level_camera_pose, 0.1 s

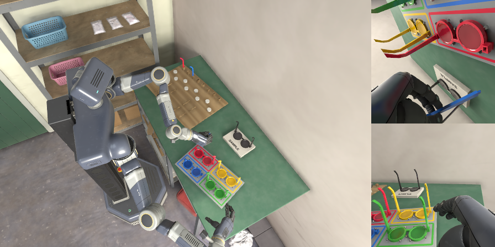R 154 1157 258, -20 66 73, 86 -24 45, 96, tips 15 -12 123, 21 106 124, 4 106 125, -13 107 122, -28 104 102. L 132 1142 683, 65 34 68, -58 -35 74, 2, tips 15 -38 124, 24 -55 125, 6 -55 125, -10 -41 63, -21 -40 57. Base. Camera 1274, 0 83 55, 100 0 0
R538789315480566573586476545096t500500500i500500500m500500500r500500500l500500500 L533785421565534568442465574002t500500500i500500500m500500500r500500500l500500500 B500500500

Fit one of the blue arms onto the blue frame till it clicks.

L532786408566532568439471574000t501497499i500502500m500501499
